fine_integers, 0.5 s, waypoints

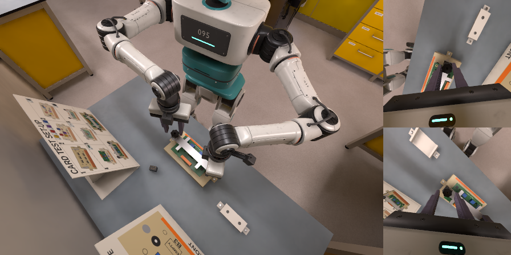R 447 58 141, 0 0 -100, -34 94 0, 48. L 487 258 111, 0 0 -100, 94 33 0, 32. Base. Camera 679 283 754, -40 -25 -88, -54 84 1
44661,5811,14050,5488,-30932,-4,4762,48700,25820,11068,-18182,-25595,-42,3184,0,0,0

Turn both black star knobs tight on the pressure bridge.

44653,5823,14049,13905,-28158,-23,4762,48673,25771,11082,-18192,-25588,-8,2725,-6,2,0
